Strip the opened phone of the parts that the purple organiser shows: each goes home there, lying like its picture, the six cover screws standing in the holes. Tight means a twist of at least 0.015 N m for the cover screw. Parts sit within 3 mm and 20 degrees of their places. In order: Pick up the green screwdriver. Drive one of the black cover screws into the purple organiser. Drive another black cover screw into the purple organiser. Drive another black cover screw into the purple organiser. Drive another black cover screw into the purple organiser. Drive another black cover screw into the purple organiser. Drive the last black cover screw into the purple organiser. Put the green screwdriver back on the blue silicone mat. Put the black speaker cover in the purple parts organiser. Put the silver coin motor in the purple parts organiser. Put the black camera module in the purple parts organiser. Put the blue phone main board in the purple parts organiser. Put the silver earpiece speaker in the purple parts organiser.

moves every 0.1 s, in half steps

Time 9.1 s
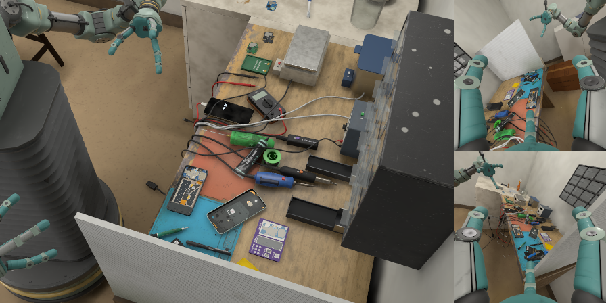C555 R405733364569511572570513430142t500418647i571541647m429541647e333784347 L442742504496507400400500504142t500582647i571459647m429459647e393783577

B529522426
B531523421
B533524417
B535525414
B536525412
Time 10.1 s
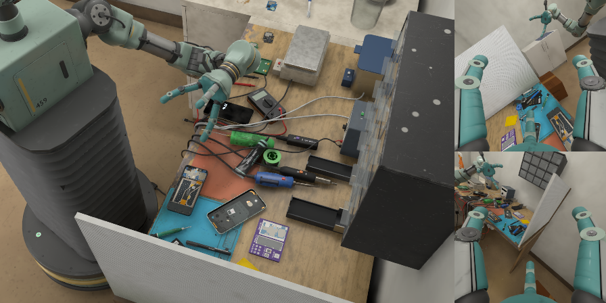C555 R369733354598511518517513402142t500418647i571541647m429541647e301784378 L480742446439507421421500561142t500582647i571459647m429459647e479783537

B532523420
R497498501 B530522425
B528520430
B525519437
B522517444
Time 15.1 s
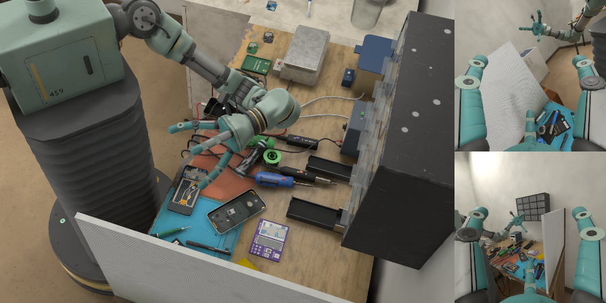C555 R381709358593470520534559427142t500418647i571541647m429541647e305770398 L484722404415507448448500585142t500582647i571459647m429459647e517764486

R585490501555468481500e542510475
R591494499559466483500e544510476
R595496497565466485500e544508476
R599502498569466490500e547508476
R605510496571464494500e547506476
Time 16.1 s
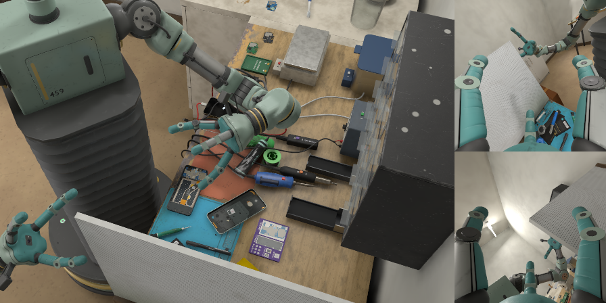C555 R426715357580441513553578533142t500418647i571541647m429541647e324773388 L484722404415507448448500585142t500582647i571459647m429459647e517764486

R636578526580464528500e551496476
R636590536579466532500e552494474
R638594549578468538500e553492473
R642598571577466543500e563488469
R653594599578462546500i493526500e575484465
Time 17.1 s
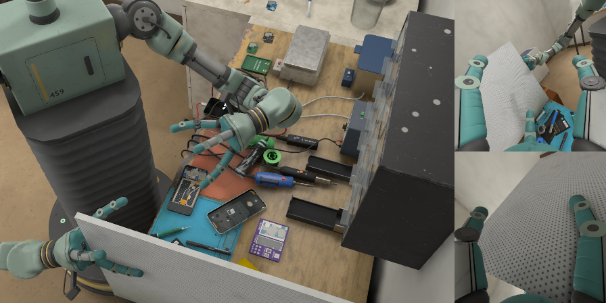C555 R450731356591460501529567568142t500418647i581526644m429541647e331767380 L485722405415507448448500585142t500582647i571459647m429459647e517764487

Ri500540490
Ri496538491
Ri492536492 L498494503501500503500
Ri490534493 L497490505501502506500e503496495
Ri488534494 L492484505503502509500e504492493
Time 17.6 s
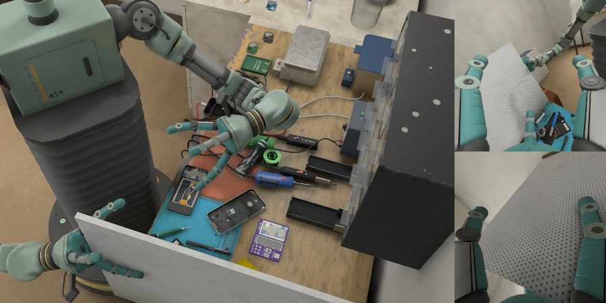C555 R450731355591458500531566568142t500418647i584535642m429541647e332768381 L483722403414506449448499586142t500582647i571459647m429459647e517764486

Ri486535494 L489478502504504512500e507488493
Ri484535495 L486472500506506516500e508486491
Ri482536495 L482466498509506520500e509484489
Ri481535496 L481462497511508524500e510484488
Ri480535496 L478456497513508528500e510482488
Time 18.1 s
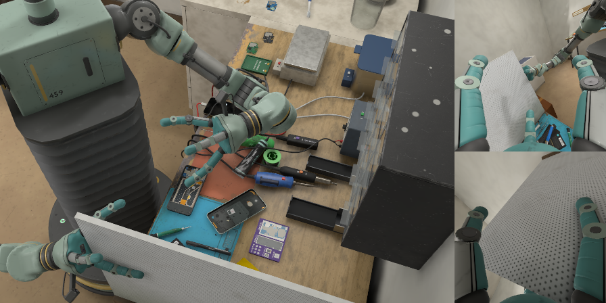C555 R450731355591458500531566569142t500418647i582534643m429541647e332768381 L479715402412498453453487587142t500582647i571459647m429459647e519761485

Ri480535496 L478452497515510531500e510480488
Ri479535496 L478448497520510535500e512478489
Ri478534497 L477446495524512540500e513476487
Ri477534497 L479444491529512543500e516474486
Ri476534498 L482442488534512546500e514472485
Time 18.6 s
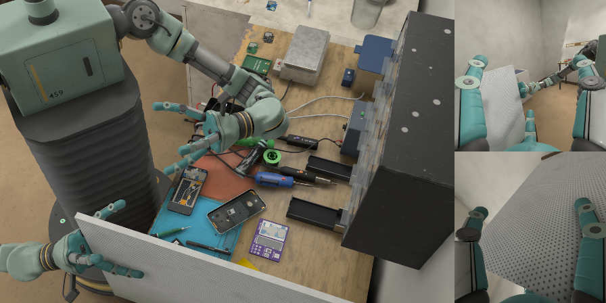C555 R450732355591458500531566569142t500418647i581533644m429541647e332768381 L474704400411482458468460586142t500582647i571459647m429459647e522756483

Ri476534498 L486440484539512549500e516470486
Ri475534498 L491440480544514553500e515468488
Ri475533498 L496444473548514558500e515468488
Ri474533498 L503450466555514559500e515466488
Ri473533498 L507458459560512563500e515466491
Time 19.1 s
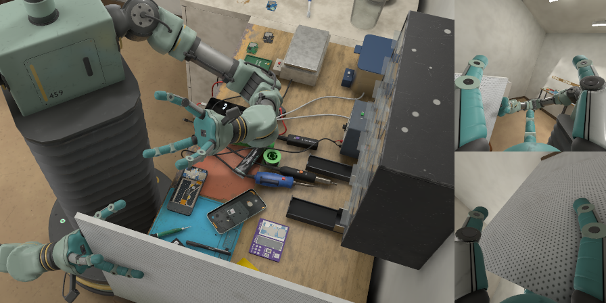C555 R450732355591458500531566569142t500418647i580532644m429541647e331768381 L472693393418462456499425566142t500582647i571459647m429459647e525749481

L516466453566512564500e515464491
Ri473533499 L522474445571510567500e515464491
Ri472533499 L530486439574508570500e515462491
Ri472532499 L535500432576504571500e514460493
Ri471532499 L541514429577502569500e514458493
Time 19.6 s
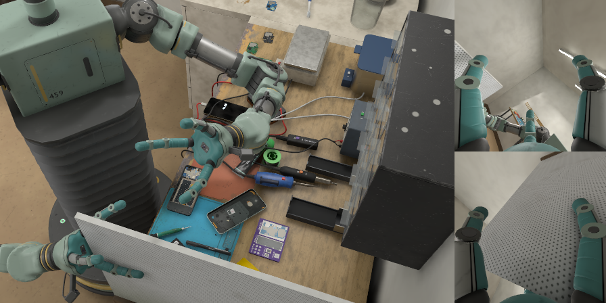C555 R450732355591458499531566569142t500418647i579532645m429541647e331768381 L478689378436454438544412519142t500582647i571459647m429459647e529741481

L544526428576498566500e514456493
L547540431576492563500e513458492
Ri470532500 L549550436573488560500e513454492
L549558443572484554500
L546568451572482547500
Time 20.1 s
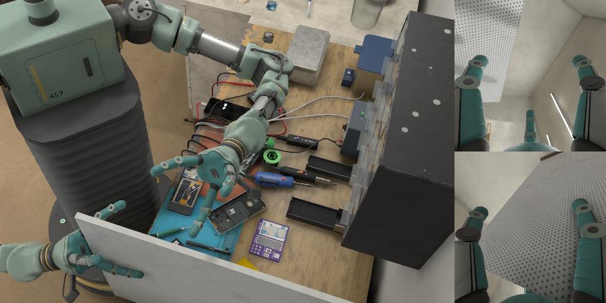C555 R450732355591458499530566569142t500418647i579531645m429541647e331768381 L488700362458472413578441481142t500582647i571459647m429459647e532732480

Ri469531500 L541574462571480541500
L538580475570480536500e510448492
L534586488570480531500e509450494
Ri469531499 L529592502571480527500
L526596519571480522500
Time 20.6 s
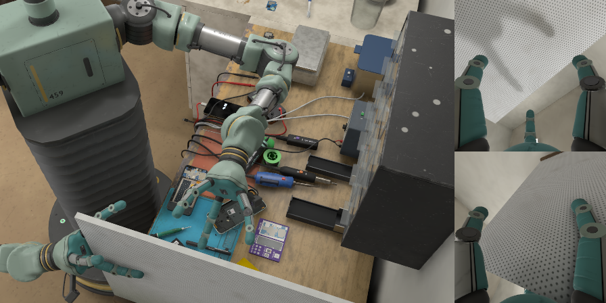C555 R450732355591458499530566569142t500418647i578531645m429541647e331768381 L496717356473508404592472472142t500582647i571459647m429459647e534722480

Ri469531499 L523596534572482521500e504448493
Ri469531500 L522596547572482521500
Ri468531500 L520594561573482519500
L520592572572482518500
L518584583570484517500
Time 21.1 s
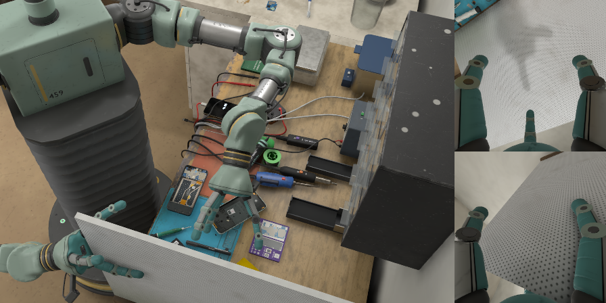C555 R450732355591458499530566569142t500418647i578531645m429541647e331768381 L501742367482557420598502479142t500582647i571459647m429459647e535712481

L516574594569484519500
L514564600567484517500
Ri467530500 L511552605564486515500
L508542605560488515500e499464502
L505532606558488514500
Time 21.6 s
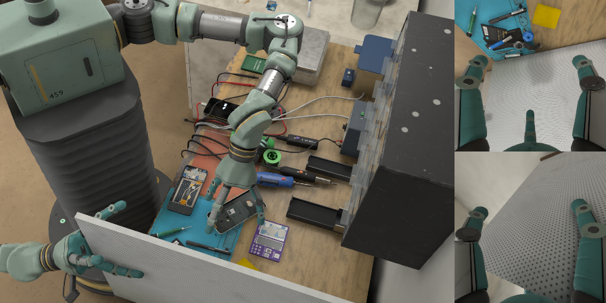C555 R450732355591458499530566569142t500418647i577531645m429541647e331768381 L504756388480586453598520496142t500582647i571459647m429459647e536705484

L503524602553490513500
L501514598551492514500
L499508593546494513500
Ri467530501 L498500587542494513500
L497496582537494510500
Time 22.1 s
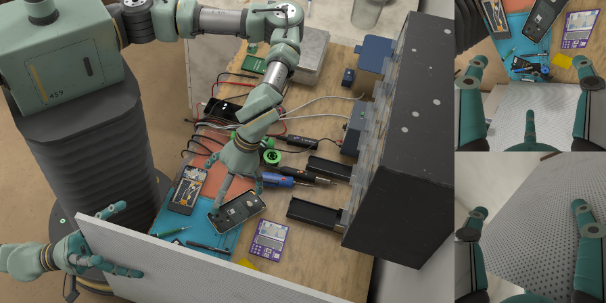C555 R450732355591459499530566569142t500418647i577531645m429541647e331768381 L504759406474595481596528509142t500582647i571459647m429459647e536699487

Ri466530501 L497492574532496509500
L497492567531498508500
L498490558526498507500
Ri466530500 L499490549522498507500
L499490542517498506500
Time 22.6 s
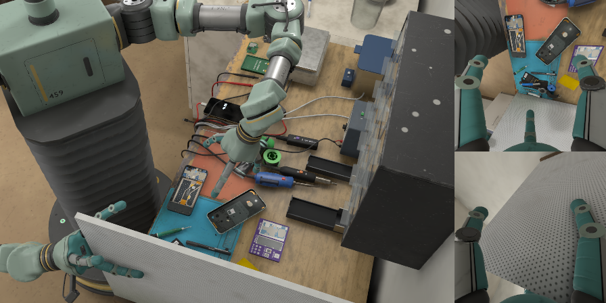C555 R450733355591459499530566569142t500418647i577530646m429541647e331768381 L504758420469595502594530518142t500582647i571459647m429459647e536696489

L499490535513500506500
L499492528509500504500
L499494521
hold
L499496509502500501500
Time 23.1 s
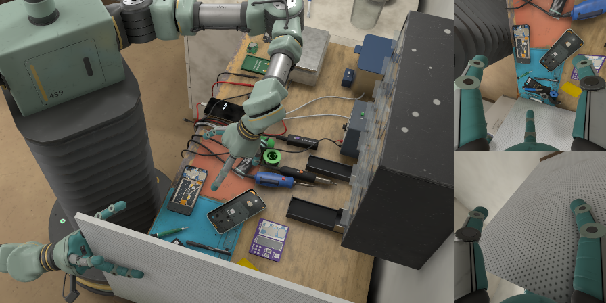C555 R450733355591459499530566569142t500418647i577530646m429541647e331768381 L503757424467594507593531520142t500582647i571459647m429459647e536695491

hold
hold
hold
hold
hold
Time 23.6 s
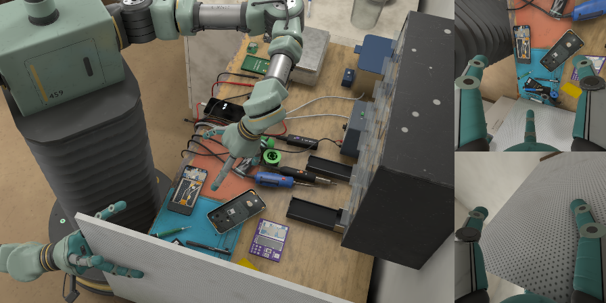C555 R450733355591459499530566569142t500418647i577530646m429541647e331768381 L503757424466594508593531521142t500582647i571459647m429459647e536695490

L500496507
L501496510
L500496512
L501496510
hold
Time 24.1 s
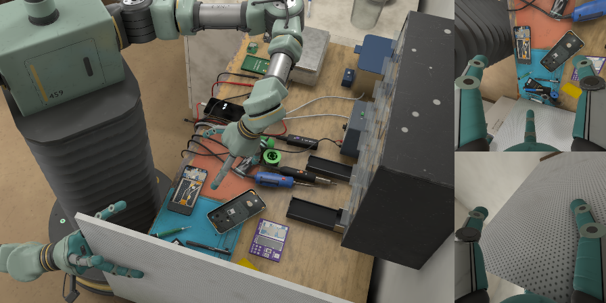C555 R450733355591459499530566569142t500418647i577530646m429541647e331768381 L503757425466594508593531521142t500582647i571459647m429459647e536695491

hold
hold
R511520557516496520500t500504500i476519501m503498500 Lt500496500i496502500m504502500
R521552592523500546500t500512500i480508501m510494500 Lt500488500i489506500m510506500
R528580623529504566500t500512500i483508501m510494500 Lt500488500m510506500
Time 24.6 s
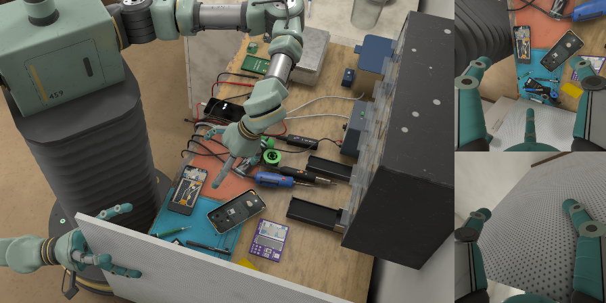C555 R452737356596473496523570568130t500426647i568518647m436537647e329765379 L503757424466594508593531521132t500574647i564463647m436463647e536695491

R499494509500500500500i489512500 Lt500490500i491506500m509505500
R497476508499500483500t500493500i504523500m494503500 Lt500493500i491506500m509505500
Ri504529500 Lt500495500i490506500m510506500
Ri499525500 Lt500495500i490505500m510506500
Ri491517501 Lt500494500i490505500m509505500
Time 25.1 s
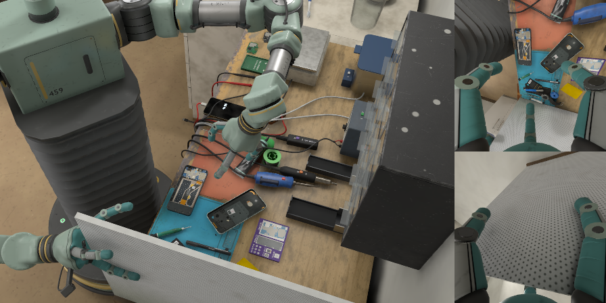C555 R451736357597474497522574564142t500421647i581533643m432539647e327761376 L503756427466594507593532521104t500564647i550471647m450471647e536695492

Ri488515503 Lt500493500i490506500m510506500
Ri486515503 Lt500492500i490506500m510506500
Ri485514503 Lt500492500i490506500m510506500
Ri485513502 Lt500491500i490506500m510506500
Ri484513502 Lt500491500i490506500m511506500
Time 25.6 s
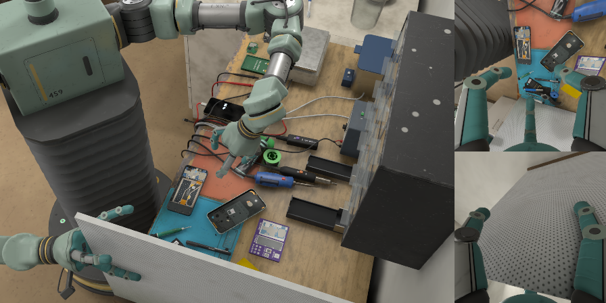C555 R451736355596474494524572565142t500421647i577536645m432539647e327762377 L503757425466594508593531521077t500553647i537478647m462478647e536695491

Ri482514502 Lt500492500i489506500m511506500
Ri481514502 Lt500489500i489506500m511506500
Ri479514502 Lt500488500i489506500m511506500
Ri478515502 Lt500488500i495503500m505503500
Ri477515502 Lt500487500i495503500m505503500
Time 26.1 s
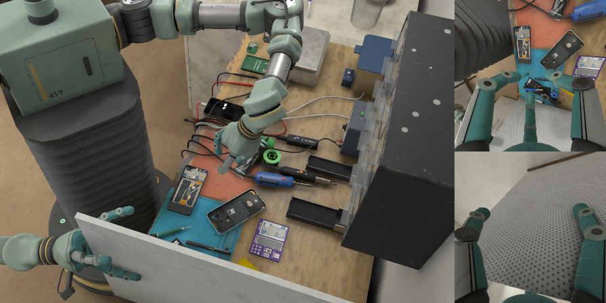C555 R451737355596474494524572565142t500421647i574537645m432539647e327762377 L503757425466594508593531521043t500535647i523487647m477487647e536695491

Ri477516502 Lt500487500m503502500
Ri476516502 Lt500493498i489506496m511507496
Ri475516502 Lt500497500i498501500m502501500
R503490521508492495500t500497500i477519502m497502500 Lt500497500
R490492520i477519502
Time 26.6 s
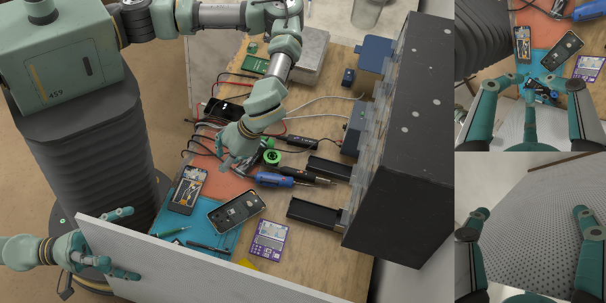C555 R451736354596474493524573564142t500419647i573539646m430540647e327762377 L503757425466594508593531521029t500525647i518489647m481489647e536695491

R474492519i476519502
R450494522i476519501
R425494530
R403494539 Li501500500
R389494547i479515500
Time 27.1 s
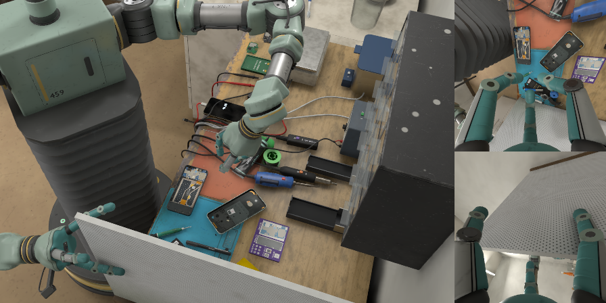C555 R439737356596472494525572565142t500418647i569545647m428541647e317762381 L504757425466594508593532521029t500523647i519489647m481489647e536695491

R384494551i479514500e394478550
R382494552
R386494555
R399492553i481512500
R431494534i505494501
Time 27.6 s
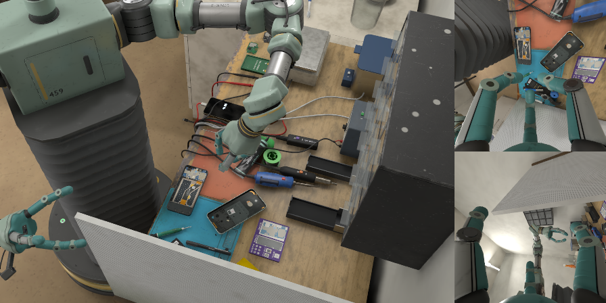C555 R417736365596472495524570567142t500418647i551557647m428541647e295757394 L503757426466594508593532521029t500523647i520489647m481489647e536695491

Ri517487500
Ri518487500
Ri511493499
Ri506496499
hold
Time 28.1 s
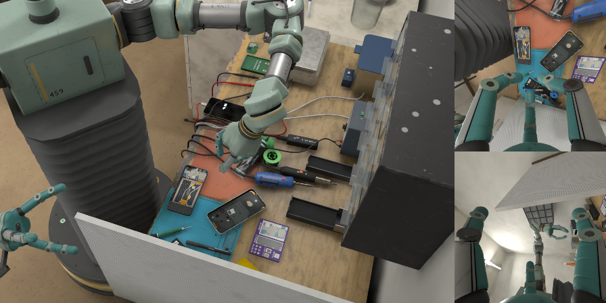C555 R413736367596472496523570568142t500418647i570542647m428541647e292756397 L503757425466594508593532521029t500523647i520489647m481489647e536695490

hold
R495494504
R494494506
hold
hold
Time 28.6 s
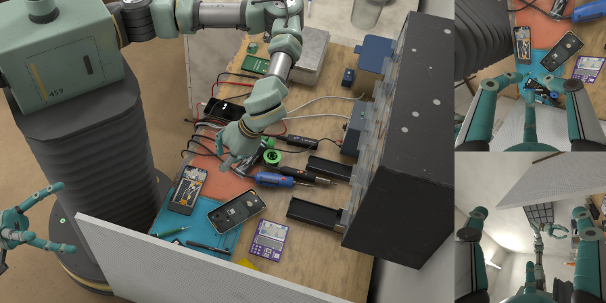C555 R413736367596472496523570568142t500418647i571541647m428541647e291756397 L503757426466594508593532521029t500523647i520489647m481489647e536695490

hold
R500500507t500501500i499499500m501500500
R512518534498494506500t500509500i492495500m508495500
R525540564498488511500t500512500i490494500m511494500
R536558588496484517500t500511499i491495499m509495499
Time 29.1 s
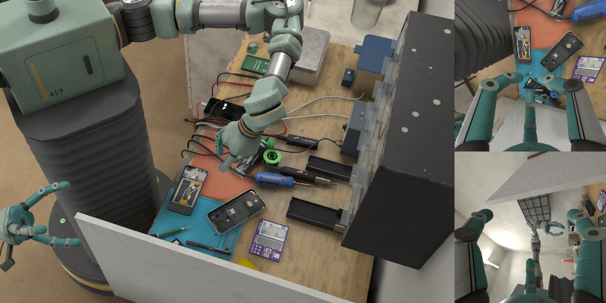C555 R414739372597474499520571568132t500426647i564537647m436537648e291756397 L503757426466594508593532521029t500523647i520489647m481489647e536695490

R541564595498484518500t500508499i492495499m508496499
R546566594500486522500t500506499i491495499m509495499
R552566589505488525500t500505500i490494500m510495500
R561568578511492531500t500505500i489494500m510494500
R569566566516496534500t500507500i489494500m510494500
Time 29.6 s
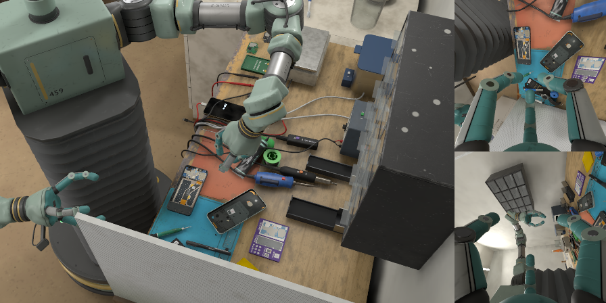C555 R427755392599492508500570572102t500437646i549528647m450529647e297758393 L503757426466594508593531521029t500523647i520489647m481489647e536695490

R574564548518502538500t500508500i489494500m510494500
R575560535522504540500t500508500i489494500m510494500
R574556522520506542500t500508500i490494500m510494500e598488426
R571552515519508544500t500509500i490494500m510494500e605490434
R567548510517510544500t500509500i490494500m510494500
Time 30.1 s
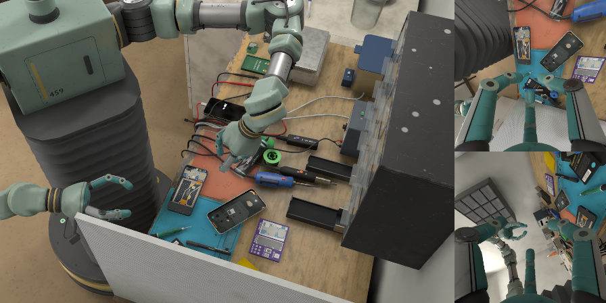C555 R443769398598520505485556582071t500450646i534520647m465520647e315757379 L504757426466594508593531521029t500523647i520489647m481489647e536695490

R564544508517510544500t500511500i490494500m510494500
R561540509514512545500t500512500i490494500m511494500
R559538508511512545500t500512500i490494500m511494500
R554536509508514546500t500512500i491495500m510494500
R549534508505514544500t500512500i495497500m505497500
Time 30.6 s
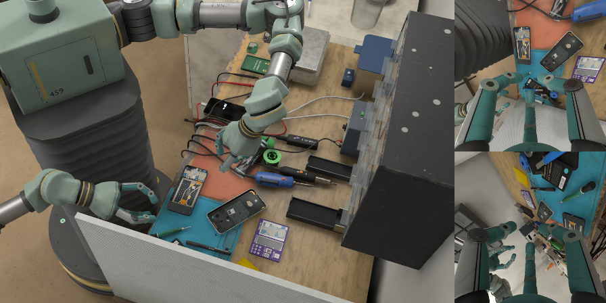C555 R456778399587550500477541588037t500467646i520512647m479512647e339755369 L504757426466594508593532521029t500523647i520489647m481489647e536695490

R543530511502516544500t500512500i496498500m504498500
R540526512498518544500t500503500i498499499m502499499
R535524513495520544500t500508496i486492493m515491493
R529522514492520542500t500503500i499500500m501499500
R523522515490522541500t500510497i490494495m510494495
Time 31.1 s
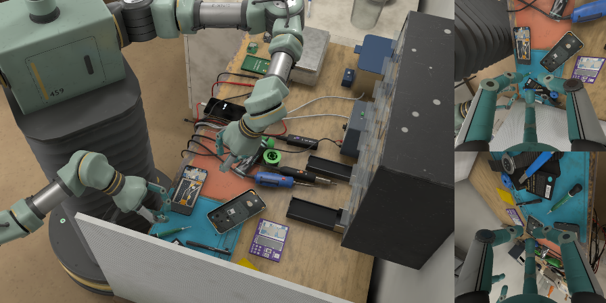C555 R463785401569572490477535591016t500478644i511507643m489507644e366750367 L504757426466594508593532521029t500523647i520489647m481489647e536695490

R520520518488520537500t500520491i479488485m521488485
R513512513490516527500t500499501i505503502m495503502
Rt500494504
hold
hold
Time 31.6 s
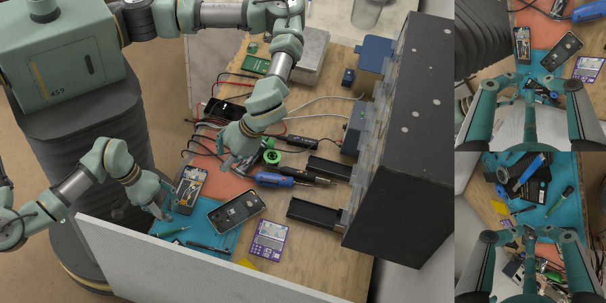C555 R466788403553582479480536591021t500480646i515509645m485509646e382746369 L504757426466594508593532521029t500523647i520489647m481489647e536694490

hold
hold
hold
R498498499
R498498499
hold
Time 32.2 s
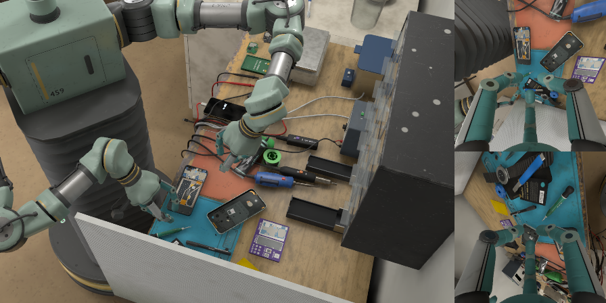C555 R466788403553582480480536591024t500479647i517510646m483510646e382746369 L504757426466594508593532521029t500523647i520489647m481489647e536694490

hold
R497498501
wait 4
R503520502508500524500
R507542504517500547500
R513560506523500567500
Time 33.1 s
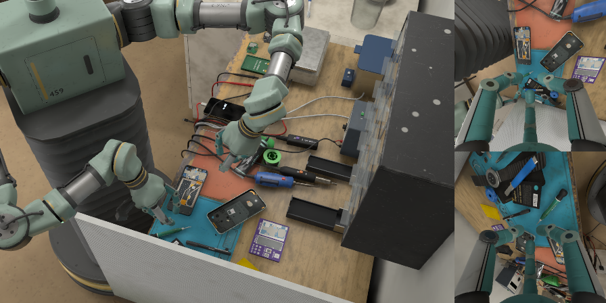C555 R466793403540590484475527593025t500479647i517510646m483510646e385744369 L503757426466594508593532521029t500523647i520489647m481489647e536694490

R512564508526500570500
R512562508525500564500
R507560507520500554500
R504552505513500535500
R499544504
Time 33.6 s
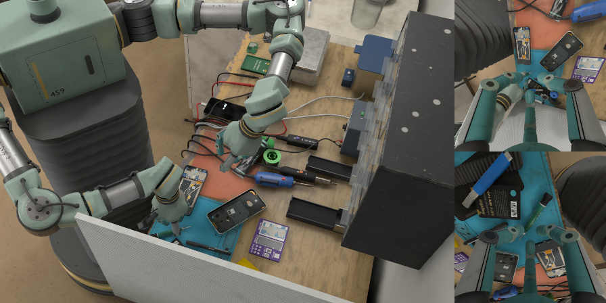C555 R468807405501600499469501595025t500479647i517510646m483510646e402739377 L504757426466594508593532521029t500523647i520489647m481489647e536694490

R497534501e505532518
R497526501
R497520501500500500500
R497512501
R497510501
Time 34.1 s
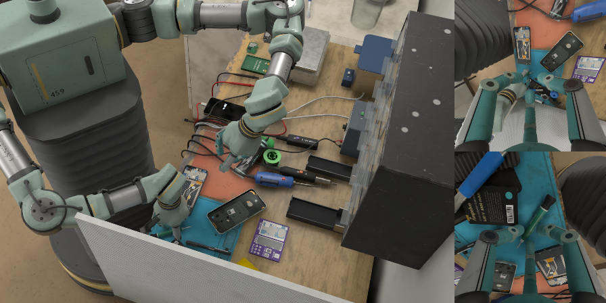C555 R468812404500600500469500595025t500479647i517510646m483510646e402744379 L504757426466594508593532521029t500523647i520489647m481489647e536695490

R497510501
hold
R497502501
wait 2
R497502501
R497504501
Rt500498500
R497504501
hold
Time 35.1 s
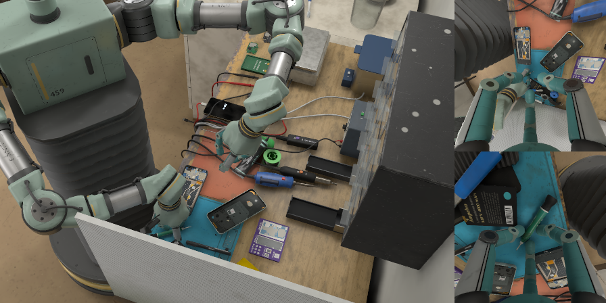C555 R468814405500600500469500595024t500480646i518510646m483510646e402745380 L504757426466594508593532521029t500523647i520489647m481489647e536695490

Rt500498501i501500501m499501501
hold
Rt500502499i496498498m504498498
Rt500509496i488493494m512493494
Rt500515493i481489489m519489489
hold
Rt500514494i491493495m510492494
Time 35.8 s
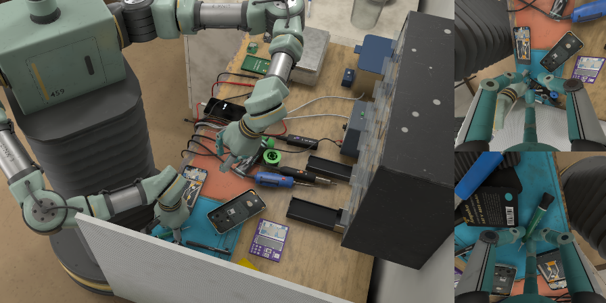C555 R468814404500600500469500595008t500483645i507506641m493506642e402745380 L504757426466594508593532521029t500523647i520489647m481489647e536695490

Ri495493497m506492496
Rt500515493i496492497m506491496
hold
Ri496491496m505490495
hold
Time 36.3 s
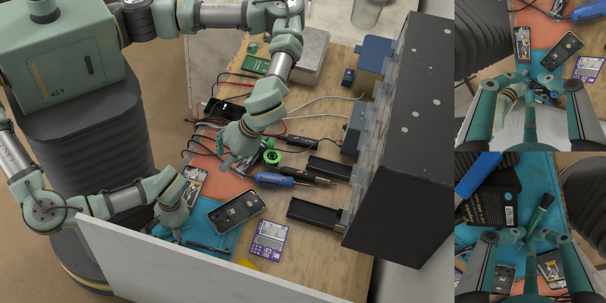C555 R468814404500600500469500595007t500483645i507506642m493506642e402745380 L504757426466594508593532521029t500523647i520489647m481489647e536695490

hold
R496498502t500514493i497490496m504489495
R496492502
R496486502
R496480502t500515493i498490497
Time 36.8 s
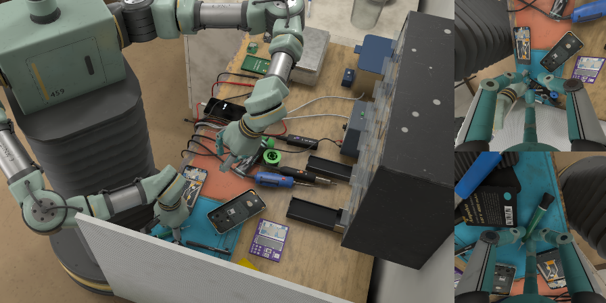C555 R468814404500600500469500595007t500483645i507506642m493506642e402745380 L504757426466594508593532521029t500523647i520489647m481489647e536695490

R497472501
R499466502t500516492m504488495
R499472502
Rt500514493i499490497m503488495
hold
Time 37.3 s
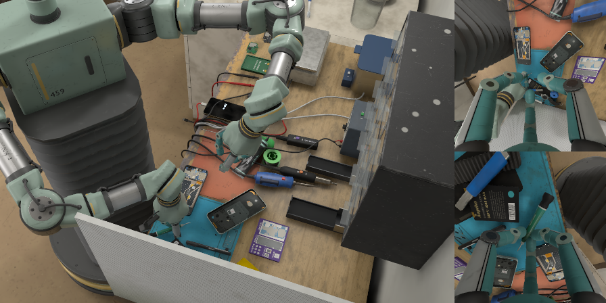C555 R468808404500600500469500595007t500484645i507506643m493506643e403741378 L504757426466594508593532521029t500523647i520489647m481489647e536695490

hold
R498470503494492498500
R501448506487482498500t500515492i500489497m503488495
R505440510474464500500
R510456514462450499500
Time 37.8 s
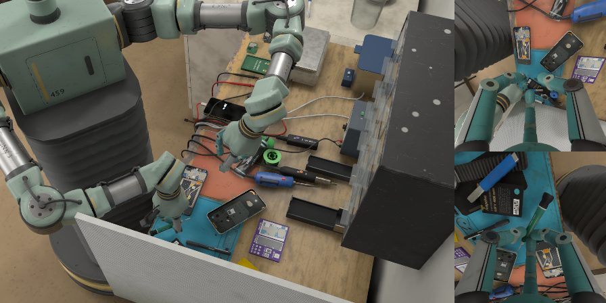C555 R468803405501600496463504593007t500484645i507506643m493506643e405736378 L504757426466594508593532521029t500523647i520489647m481489647e536695490

R511472517455440499500t500514493i501489497m502487495
R512478518453436498500
R511480517453434498500e532494528
R511482517453434496500e527496525
R511484517453434496500e522498521
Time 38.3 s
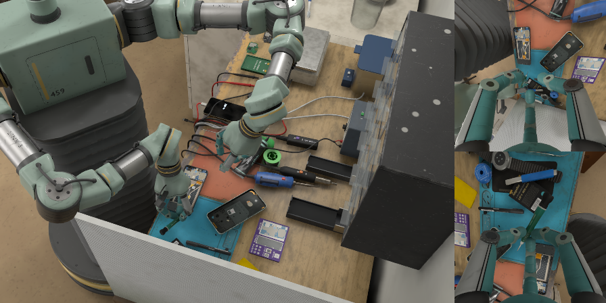C555 R472797407512592463425532558008t500484645i508505643m492505643e413732383 L504757426466594508593532521029t500523647i520489647m481489647e536694490

R511484517453436496500e520498520
R512484515453436498500
R510484514453436498500
R510484514453436498500
R508484513453436496500
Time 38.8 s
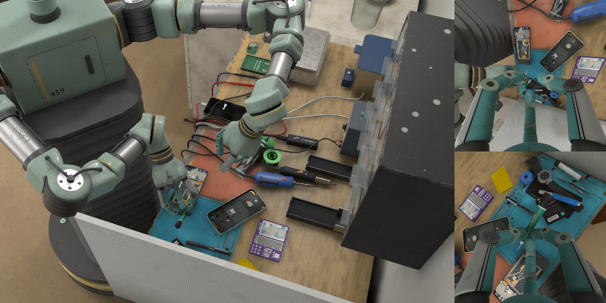C555 R475794410536576445411545503008t500484645i508505643m492505643e416731386 L504757426466594508593532521029t500523647i520489647m481489647e536694490

R508484513453436496500e500500500
R508484513454434497500e485516490
R508486513453434498500e477524485
R508486513453436498500e472518477
R510484511452436497500e475504476
